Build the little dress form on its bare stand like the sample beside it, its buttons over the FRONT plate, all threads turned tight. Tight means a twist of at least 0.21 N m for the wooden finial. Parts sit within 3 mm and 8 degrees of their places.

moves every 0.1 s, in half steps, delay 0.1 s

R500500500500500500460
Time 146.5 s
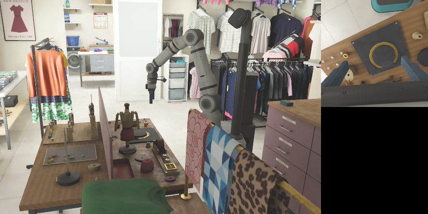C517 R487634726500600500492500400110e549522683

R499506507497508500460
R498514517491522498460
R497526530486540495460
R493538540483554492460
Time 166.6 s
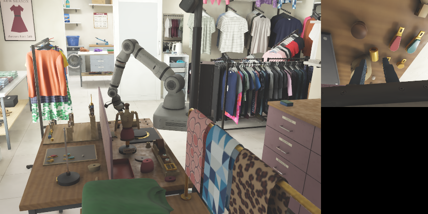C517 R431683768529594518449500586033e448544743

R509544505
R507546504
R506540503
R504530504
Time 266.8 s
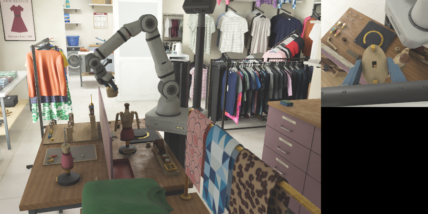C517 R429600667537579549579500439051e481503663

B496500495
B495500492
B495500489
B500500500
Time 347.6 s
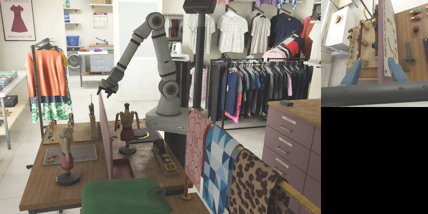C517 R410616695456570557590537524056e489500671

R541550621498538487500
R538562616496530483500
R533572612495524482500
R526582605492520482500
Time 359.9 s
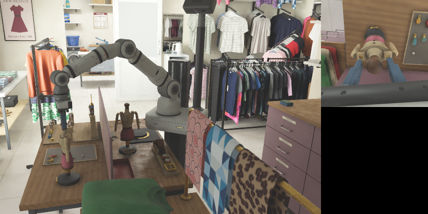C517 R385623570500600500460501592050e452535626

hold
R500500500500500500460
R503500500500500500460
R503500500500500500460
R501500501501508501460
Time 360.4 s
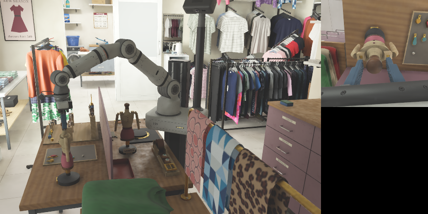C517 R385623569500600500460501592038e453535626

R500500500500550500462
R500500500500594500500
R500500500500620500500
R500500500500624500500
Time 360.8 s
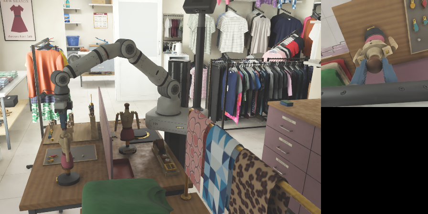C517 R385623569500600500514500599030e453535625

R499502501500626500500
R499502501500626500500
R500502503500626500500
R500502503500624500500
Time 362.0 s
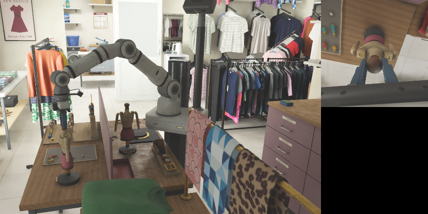C517 R384624569500600500533500406030e453535625

R501502501499626499500
R503502500499626499500
R503502500500626500500
R503502500500624500500
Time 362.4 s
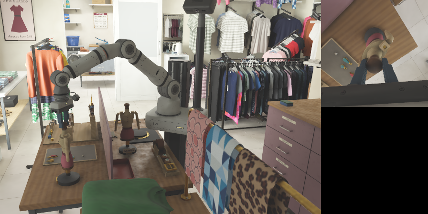C517 R384624570500600501447500415030e453535625

R503502500499624499500
R503502500500626500500
R503502500500626500500
R501502499500624500500
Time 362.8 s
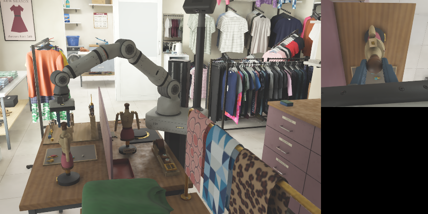C517 R385624570500600500401500487030e453535625

R501502499500624500500
R501502499500616500500
R500502500500576500500
R500502500500532500500
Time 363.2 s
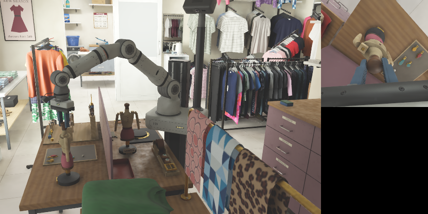C517 R385624570500600500419500559030e452535625

hold
hold
R500502500500498500512
hold
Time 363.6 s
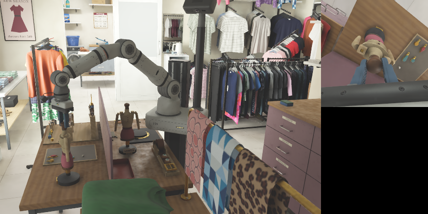C517 R385624570500600500421500561032e452535625

hold
hold
R500498500499492501500
R500498500499454501500
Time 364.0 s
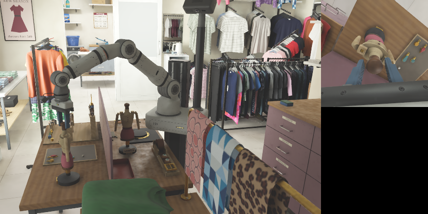C517 R385624570500600500419500559042e453535625

R500496500500412500500
R500498500500388500500
R500500500500384500500
R501500501500384500500
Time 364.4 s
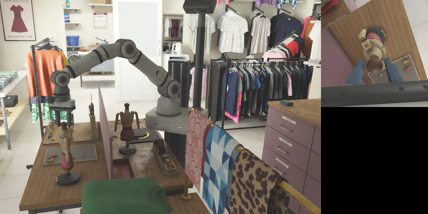C517 R385624569500600500400500493042e453535625

R501498501500384500500
R500498500500384500500
R500500500500382500500
R500500500500382500500
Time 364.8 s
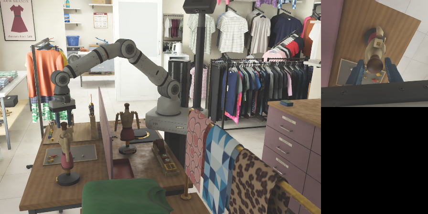C517 R385623570500600500438500422042e453535625

R500500500500384500500
R500500500500384500500
R500500500500384500500
R500500500500384500500
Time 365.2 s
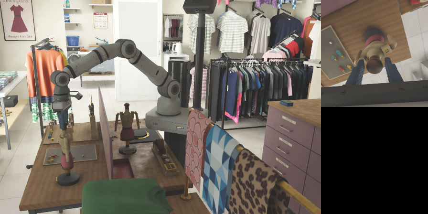C517 R385624569500600500516500401042e453535625

R500498500500384500500
R501500501500384500500
R500500500500382500500
R499500501500382500500
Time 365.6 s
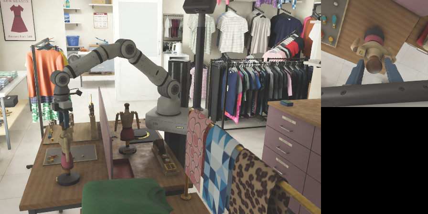C517 R385624569500600500584500445042e453535625

R499498501500384500500
R501500501499384501500
R500500500499384501500
R500500500500384500500
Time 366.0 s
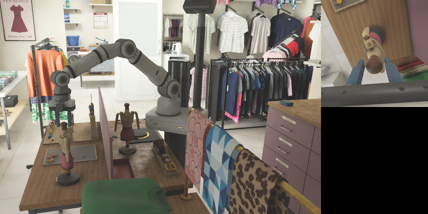C517 R385624570500600499597500524042e453535626

R500498500500384500500
R500500500500382500500
R501498501500382500500
R500500500500384500500
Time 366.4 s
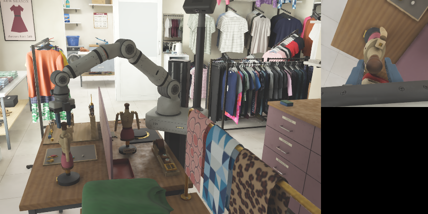C517 R385624570501600500547500588042e452535625

R500500500499384501500
R500500500499384501500
R501498501500390500500
R500500500500430500500
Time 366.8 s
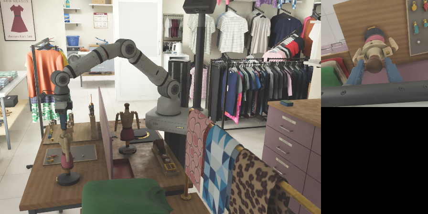C517 R385623570500600500469500595042e453535625

R500500500500472500500
hold
hold
R500500500500500500460
R500500500500500500460
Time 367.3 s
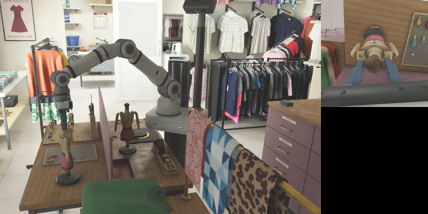C517 R385624570500600500457500590042e453535625

R500500500500500500460
R500500500500500500465
hold
hold
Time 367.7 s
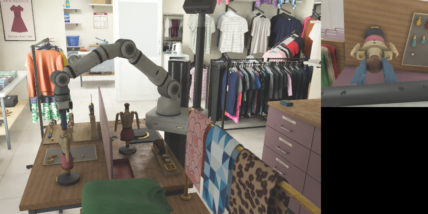C517 R385624570500600500457500590030e453535625

R500500500500508500500
R500500500500546500500
R500500500500588500500
R500500500500612500500
R500500500500616500500
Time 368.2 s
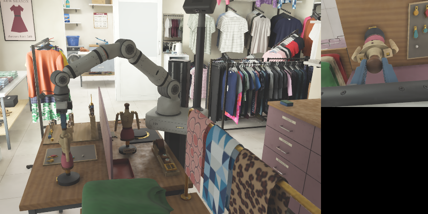C517 R385624569500600500497500600030e453535625

R500500500500616500500
R500500500500616500500
R500500500500618500500
R501500501500618500500
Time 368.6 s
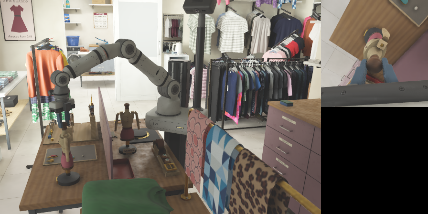C517 R385624569500600500571500570030e453535625

R501500501500616500500
R501500501500616500500
R501500501500616500500
R501500501500618500500
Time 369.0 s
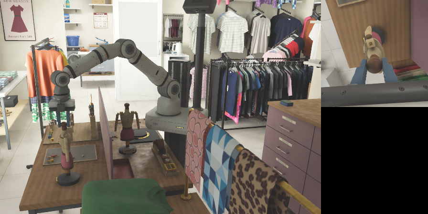C517 R385624569500600500600500495030e453535625

R501500501500618500500
R501500501500616500500
R501500501500616500500
R501500501500616500500
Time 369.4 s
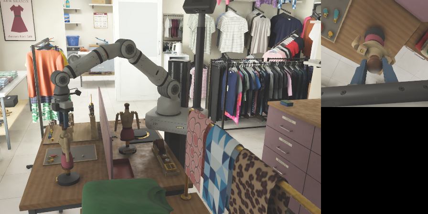C517 R385624569500600500564500423030e453535625

R501500501500616500500
R501500501500616500500
R501500501499618499500
R503500500499618499500
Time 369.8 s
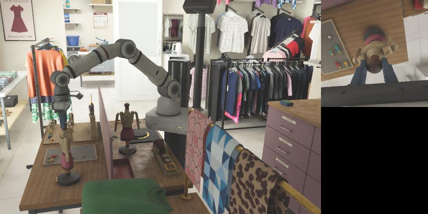C517 R384624570500600500486500401030e453535625

R503500500500616500500
R503500500500616500500
R503500500500616500500
R503500500500618500500
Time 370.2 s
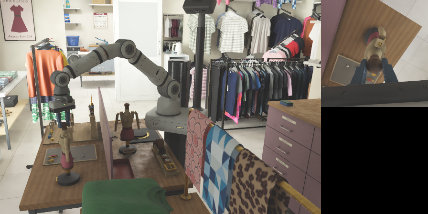C517 R385624570500600501418500443030e453535625

R503500500500618500500
R501500499500616500500
R501500499500616500500
R501500499499610501500
